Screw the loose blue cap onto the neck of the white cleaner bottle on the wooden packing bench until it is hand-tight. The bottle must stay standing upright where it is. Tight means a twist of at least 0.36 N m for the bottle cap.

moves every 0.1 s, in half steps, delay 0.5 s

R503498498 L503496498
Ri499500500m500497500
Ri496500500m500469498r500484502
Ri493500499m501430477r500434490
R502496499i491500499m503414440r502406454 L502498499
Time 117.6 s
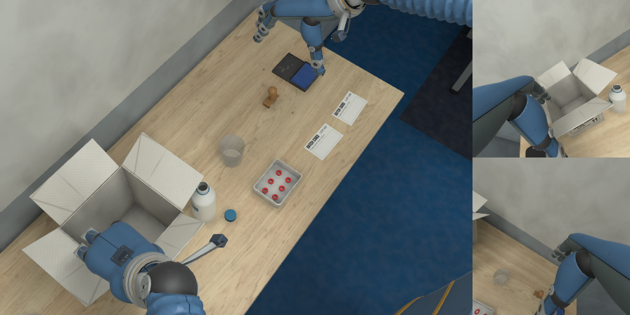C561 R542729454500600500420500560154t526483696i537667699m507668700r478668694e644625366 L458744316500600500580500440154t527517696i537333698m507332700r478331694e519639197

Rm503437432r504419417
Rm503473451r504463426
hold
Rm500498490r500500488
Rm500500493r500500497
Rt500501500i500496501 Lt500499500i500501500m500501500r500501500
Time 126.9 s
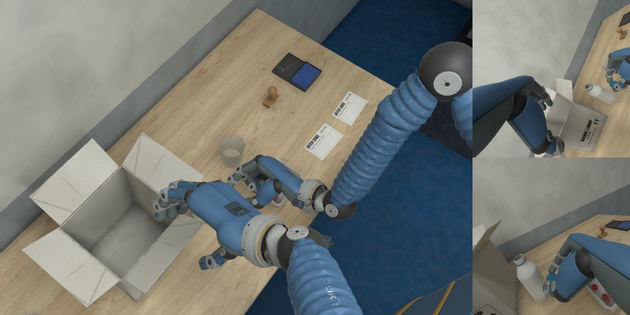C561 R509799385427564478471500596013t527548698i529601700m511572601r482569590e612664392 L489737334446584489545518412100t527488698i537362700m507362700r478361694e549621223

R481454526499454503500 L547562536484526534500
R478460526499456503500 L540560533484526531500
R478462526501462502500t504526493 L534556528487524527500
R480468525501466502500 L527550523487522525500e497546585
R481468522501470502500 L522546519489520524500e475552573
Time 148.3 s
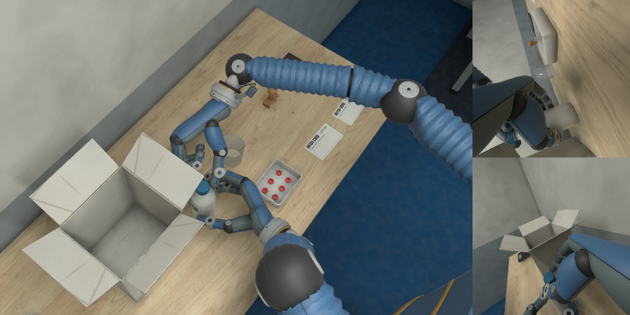C561 R487779383518564425403500476017t527545698i528605700m511570620r482565606e607727410 L490811380406531511488500401060t526469698i536383700m507383700r478384694e531688296

R507496493500508500500t502526493i503477493
R508496495500516500500m500499495r500500495
R509494496501524502500t503525493i504477493m500500495r500500495
R511494498501532502500t503524493m500500495e584500572
R511496498501538502500m500500495r500501496e599494572
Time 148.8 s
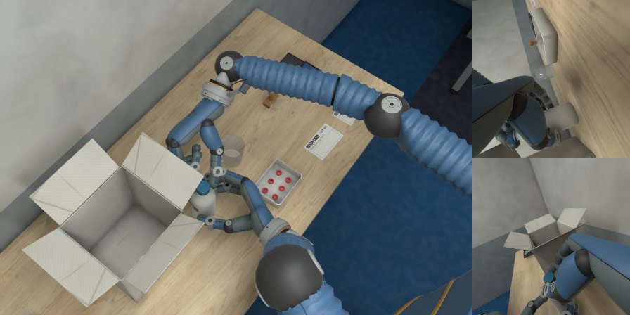C561 R487779383523564427404500470014t527546698i529601699m511570618r482565605e600728404 L490811380406531511488500401060t526469698i536383700m507383700r478384694e531688296

R511494495499544503500m500500495r500501496e605490571
R513494494499546503500e602480563
R513494494499548503500m500500495r500501496e594472551 L501498497
R515496493499548503500e585464540
R512494492499548503500m500501496r500502497e569454530 L501498497
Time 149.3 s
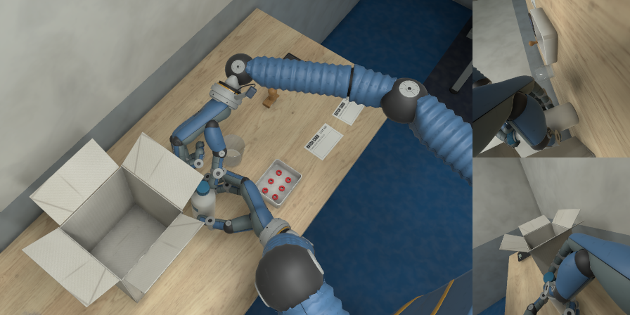C561 R487779383511565425401501486012t526547697i529601700m511570610r482565597e616726417 L490811380406531511488500401060t526469698i536383700m507383700r478384694e531688296

R512494492498548501500e554436518
R511494491500546500500m500502498r499502498e533412503
R510494489500546500500e509384485
R510494486502542499500
R509494485502540499500
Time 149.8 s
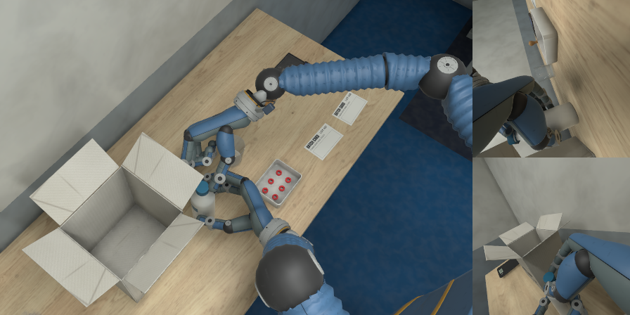C561 R488779383485565425402500520012t526547697i529601700m511570603r482567592e638717429 L490811380406531511488500401060t527469698i536383700m507383700r478384694e531688296

R507494486503540498500
R507494488503542498500
R508494490502544496500
R506494491504544495500 Lt500474495i500515497
R506494491504544495500t505524493
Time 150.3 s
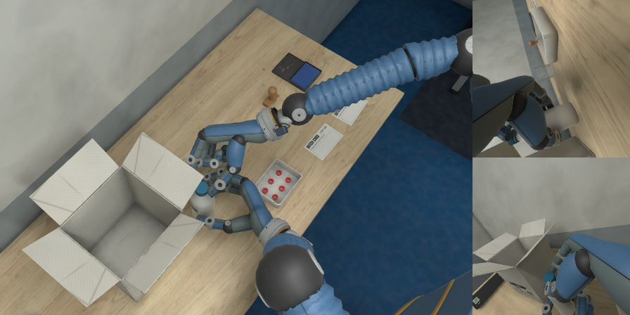C561 R489779382460563433414500552013t526547697i529601700m511572601r481569590e641691425 L490811380406531511488500401060t527469698i536383700m507383700r478385694e531688296

R504494491504546495500
R502494489504546495500
R501494487503546498500
R500494486503546498500e413460342
R500494486503548498500e417470337
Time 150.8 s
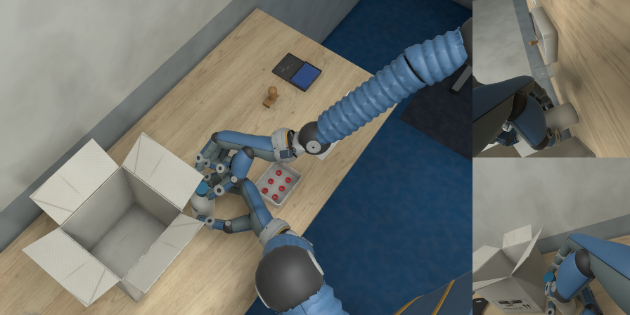C561 R490779381441563449435501576013t525548697i529601700m511572601r481569590e626661401 L490811380406531511488500401060t527469698i536383700m507383700r478385694e531688296

R500494486503548498500t507523494i503475492
R500494486503548498500e434494357
R500494486503544498500t509522494e450506396
R499496487502536499500e463514438
R498496489502524499500e474516471
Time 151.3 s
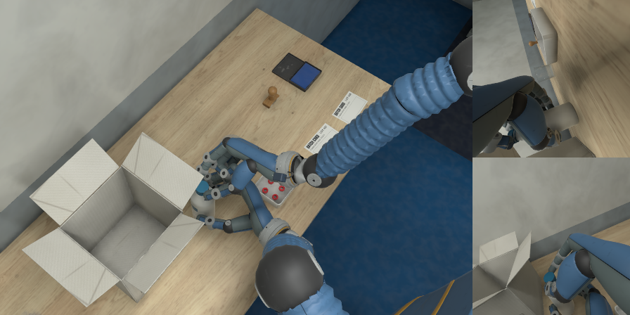C561 R490779381428563471464501593012t523549697i529602700m511572601r481569590e610649372 L490811380406531512488500401060t526469698i536383700m507383700r478384694e531688296

L504498500
hold
hold
hold
Rt505512497i502487496 L503498498
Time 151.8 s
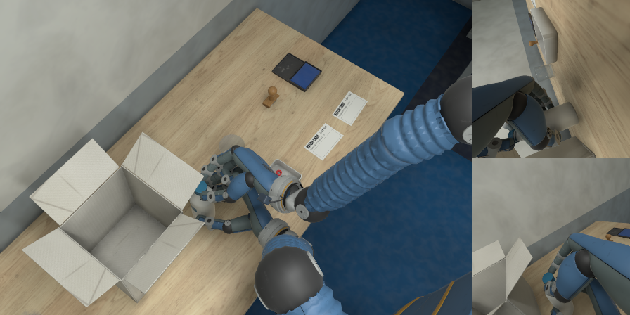C561 R490779381424564493492500600011t524549697i529600700m511572601r481569590e601647352 L490811380406532512488500401060t526469698i536383700m507383700r478384694e531688296

Rt500501500i500499500
Rt500499500i500501500
Rt501497500i500502500
Rt501497500i499503500
Rt501497500
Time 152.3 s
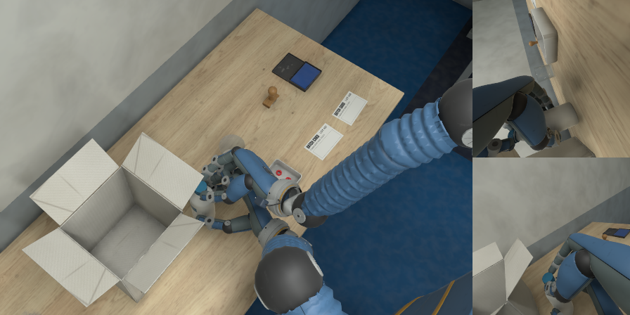C561 R490779381424564495493500600011t524549697i529601700m511572601r481569590e601647352 L490811380406532512487500401061t525470698i536383700m507383700r478384694e531688296

hold
Rt501499500
hold
Rt501500500
R501498497500496500500t501495500i499506499m500498504r500498505
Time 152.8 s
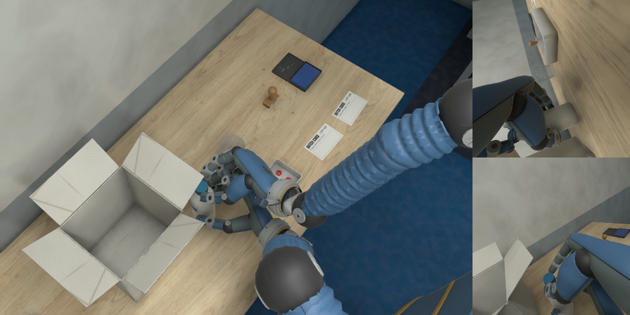C561 R490779381424564495493500600017t523545697i528604700m511572601r481569590e601647352 L490811380406531512488500401060t526469698i536383700m507383700r478384694e531688296

R500498500500488500500t501494501m500499507r501496510
R499498503500478500500t502495501m500499512r501496511
R499498506500468500500i500502500m500500510r501498510
R497498507498462501500m500501506r500500507
R497498507498458501500m500500504
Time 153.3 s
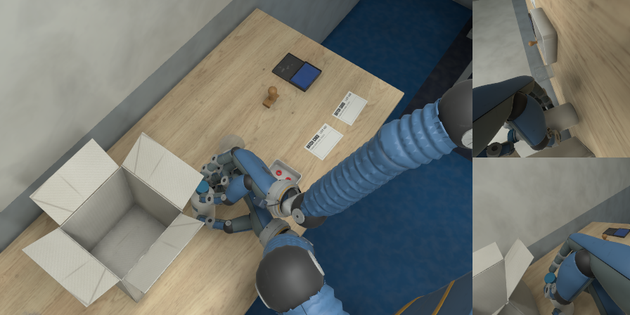C561 R490779380424564495493500600020t524543697i528606700m511571602r481569591e601647352 L490811380406531511488500401060t526469698i536383700m507383700r478384694e531688296

R499498506498456501500m499500504r500500502 Lt503474495r500503500
R499498506500454500500m499500504
R499498506500454500500m500500503r500500501
R497496507498456501500m500500502r500500501
R497498507498456501500
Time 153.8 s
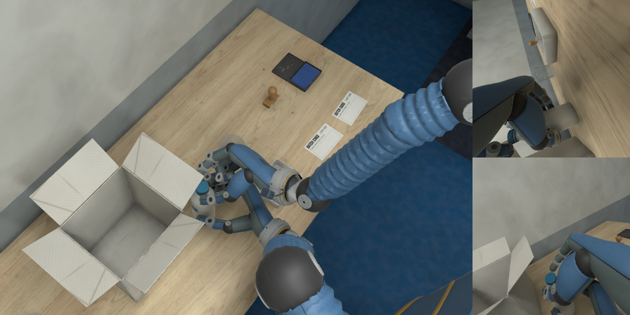C561 R489779381427565478472500596027t526538698i528611699m511571615r482565605e607649368 L490811380406531511488500401060t526469698i536383700m507383700r478384694e531688296

R494496506499456503500
R497498507499458503500
R497498507499464503500
R500496507499474503500
hold
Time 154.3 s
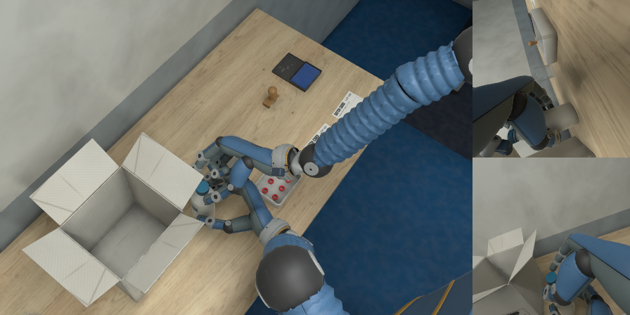C561 R488779381438565456443501582027t526538698i528612699m511570619r482565607e620657393 L490811380406531511488500401060t526469698i536383700m507383700r478384694e531688296

hold
hold
hold
R500496496500500500500
hold
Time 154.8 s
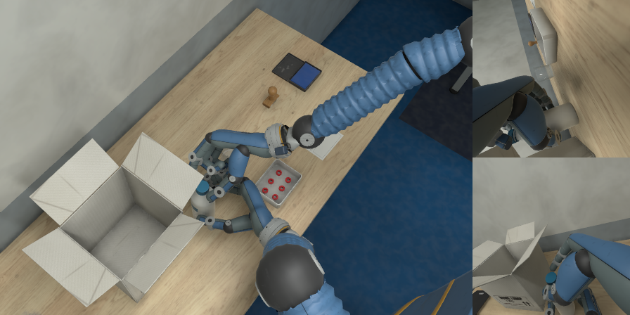C561 R488780382450565442424500565027t526538698i528612699m511570619r482565607e632671412 L490811380406531511488499401060t526470698i536383700m507383700r478384694e531688296

hold
R502496496t501502500i500498500
R504496495t501503500i500499500r500500499
Rt501509499i501493499m500500497r500500496
Rt500504500i500497500m500500501r500499500
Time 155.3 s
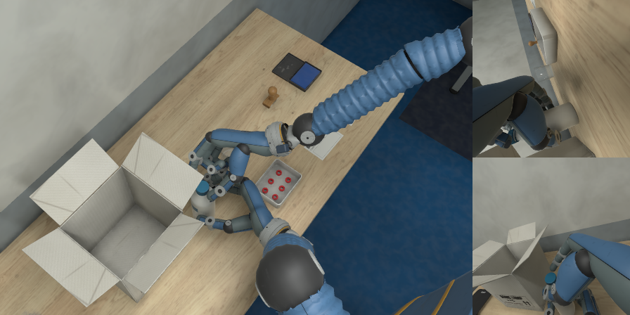C561 R488780382450564442424500565027t526538698i528612699m511570619r482565607e632672413 L490811380406531511488500401060t526469698i536383700m507383700r478384694e531688296

Rt500503500i500497500r500500501
Rt499497501i499499501
Ri500497500
Ri500496500
Ri500495500
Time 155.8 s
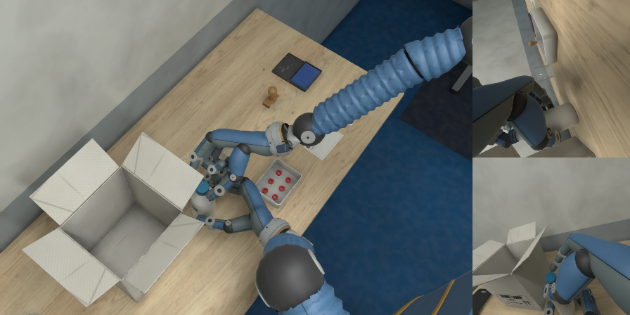C561 R489780381450564442424500565018t527544697i528607699m511570617r482565604e633672413 L490811380406531511488500401060t526469698i536383700m507383700r478384694e531688296

hold
Ri500496500
Ri501495500
Rt500502500i500499500
Rt501512498i501491498m500500497r500500498
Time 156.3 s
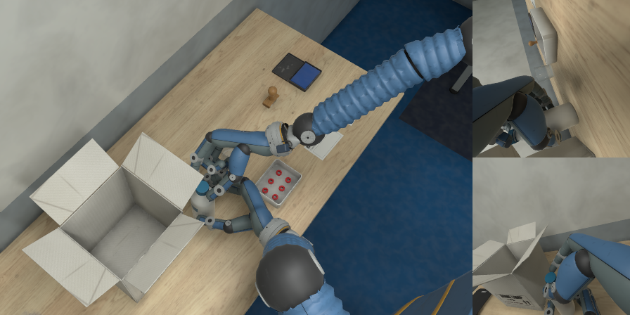C561 R488780381450564442424500565019t526542698i528604700m511570620r482565606e633672413 L490811380406531511488500401060t526469698i536383700m507383700r478384694e531688296

Rt502521495i503483494m500499495r500500495
Rt502526493i504476492m500499495
Rm500500495r500500495
Rt502525493i504475492m500500495r500500495
R502496496500504500500m500500495
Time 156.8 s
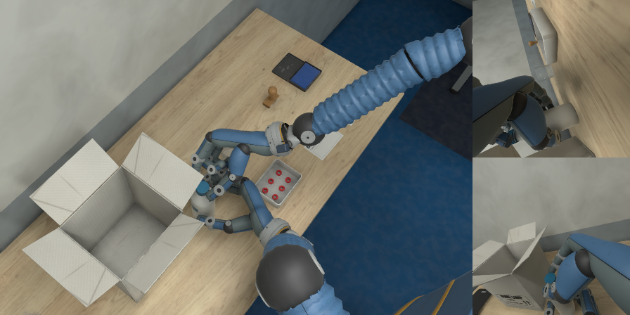C561 R488780381450564442424500565016t526543698i529601700m511570619r482565606e633672413 L490811380406531511488500401060t526469698i536383700m507383700r478384694e531688296

R503496493500512500500m500500495r500501496
R504496491500522500500m500500495r500501496
R505496490501532502500m500500495r500501496
R506496487503538501500m500500495r500501496
R507496488502540499500
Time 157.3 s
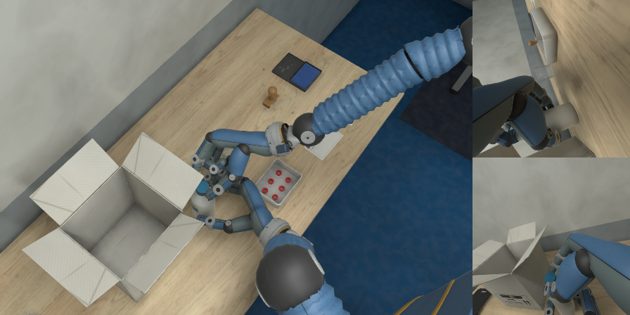C561 R489780381450564442424500566013t526546698i529599700m511569611r482565598e632671413 L490811380406531511488500401060t526469698i536383700m507383700r478384694e531688296

R506496491503538498500t505523494m500502497r500502497
R504498495502534499500e433460396
R502498496503526498500
Rt508522494m500501499r499501500
R502496499502508499500
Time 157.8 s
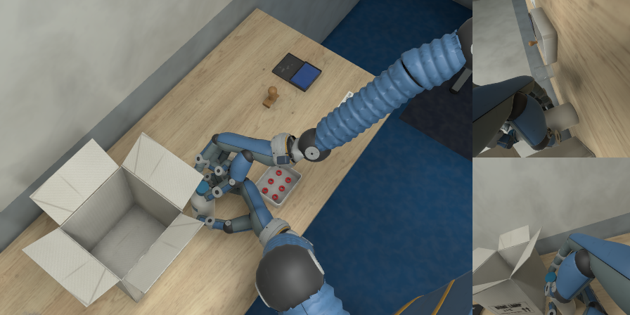C561 R489779380438563453440500580012t523547697i529601700m511570603r482567592e623659398 L490811380406531512488500401060t526470698i536383700m507383700r478385694e531688296

hold
Lr500504499
hold
R502496496503504501500
R503496493503510501500
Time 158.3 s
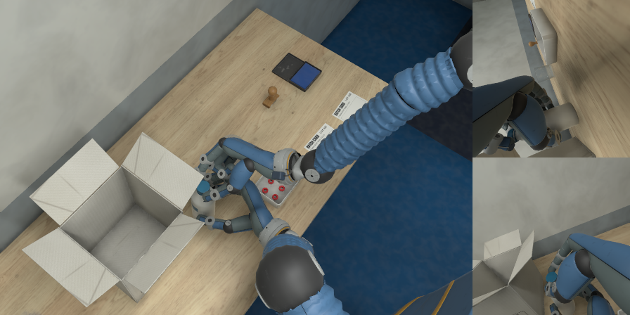C561 R489780381432564464453501588012t523548697i530600700m511572601r481569590e615652383 L490811380406531512487500401060t526469698i536383700m507383700r478384694e531688296

R506496494502518499500t509522494i503475491
R505496492500528500500
R505496492500534500500
R504498491500534500500
R504498491502530499500
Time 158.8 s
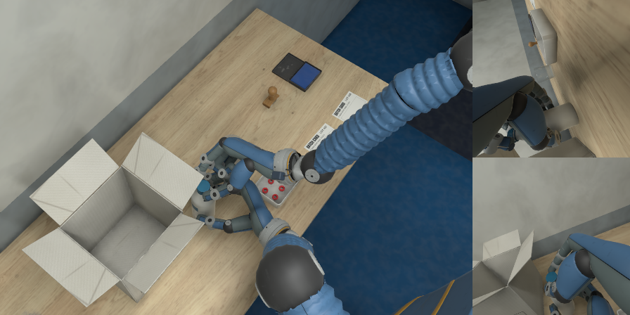C561 R489780381432564465454500589012t523548697i530600700m511572601r481569590e614652382 L490811380406531512487499401060t526469698i536383700m507383700r478385694e531688296

hold
R502498496502512499500t511522495
hold
hold
R503496498t506522494 Lt504473495
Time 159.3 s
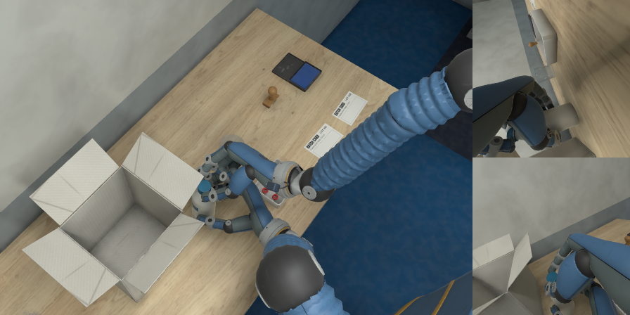C561 R489780380426564478472501596012t523548697i530600700m511572601r481569590e607648366 L490811380406531512487499401060t526470698i536383700m507383700r478385694e531688296

hold
Rt503511498i501488497
Rt501500500i500499500
Rt500499500i500501500
R503496498500500500500t500498500i500503500
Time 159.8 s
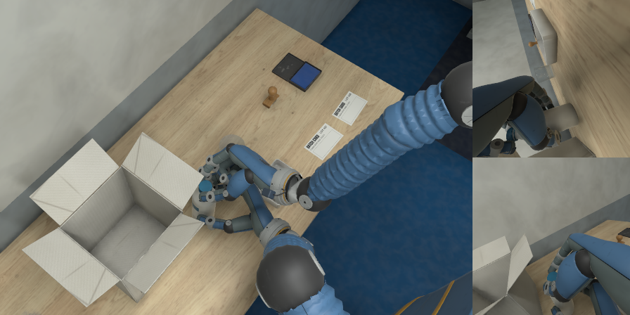C561 R489780380425564482477500597011t528548697i530598699m511572601r481569590e605648362 L491811380406531512487499401060t525469698i536383700m507383700r478385694e531688296

Rt501497500i500504500
Rt500495500i499507500m500500503r500498504
Rt499495500i498507500m500498511r501497509
Rt499496500m500497512r501496511
Rt499499500m500497508r501498510
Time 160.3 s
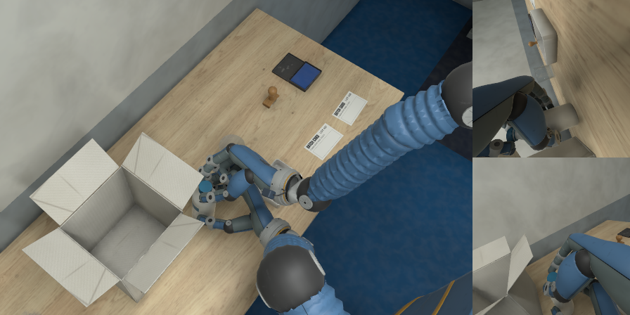C561 R489780380425564482477500597015t527545698i530600700m511572601r481569590e605648361 L491811380406531512488499401060t526469698i536383700m507383700r478385694e531688296

Rt500501500m500498506r500499507
R501496497502498499500t500496500i499505500m500500504
R498492497503492493500m500500504r500500502
R497486499507484488500m500501503r500500501
R496480500511478481500m499501503r500500501
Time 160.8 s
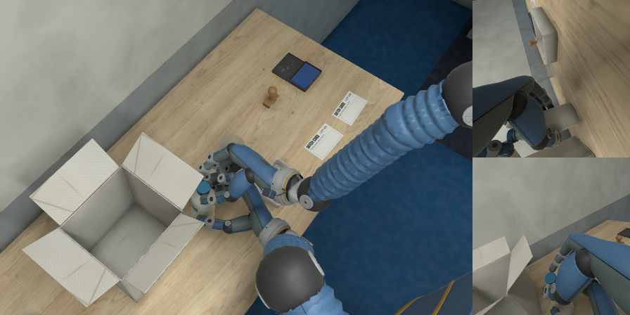C561 R490780380425564482477500597023t527540698i528609700m511569613r482565602e605648362 L490811380406531511488500401060t526469698i536383700m507383700r478385694e531688296

R498478504514472477500
R499474506515470476500m500501502
R502476506516468473500m500501501
R504476507516470473500
R503478505516470473500
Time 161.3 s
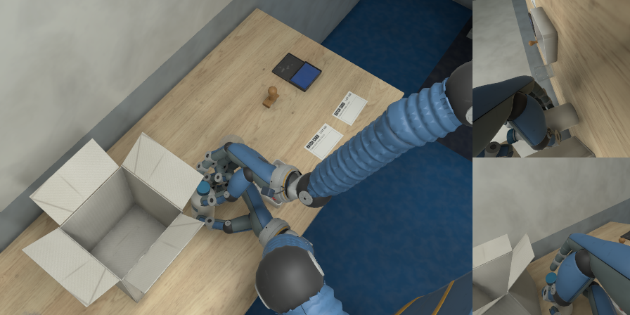C561 R489779380431569479470499595029t527536698i527614700m511569618r482564606e607646361 L490811380406531511488500401060t526469698i536383700m507383700r478385694e531688296

R503478505515470476500
R500478504515468476500
R500478504515468476500
R500480504515472479500
R501484502513480482500
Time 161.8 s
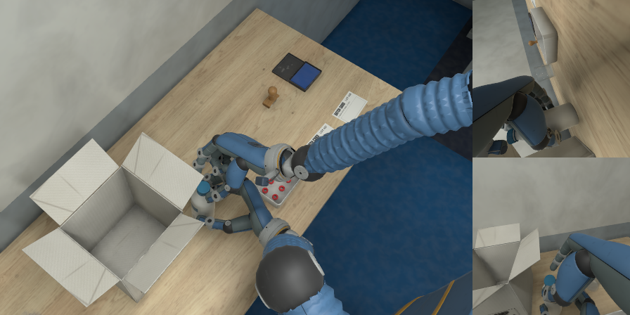C561 R490776382451583473449497586030t527536698i527615700m511570619r482564606e611640357 L490811380406531511488500401060t526469698i536383700m507383700r478385694e531688296

R502488499510488489500
hold
hold
hold
hold
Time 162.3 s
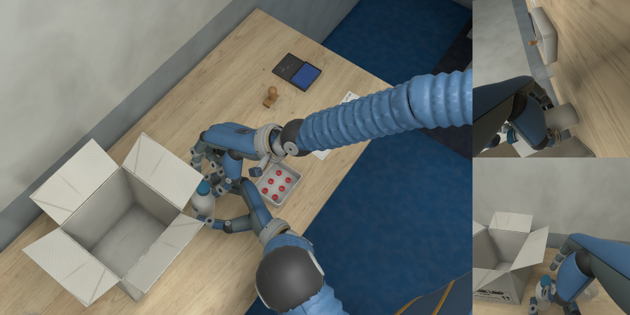C561 R492773383472592473431500572030t527536698i527615700m511570619r482564606e612638354 L490811380406531511488500401060t526469698i536383700m507383700r478385694e531688296

R501496497
hold
R500496496500498500500
hold
hold
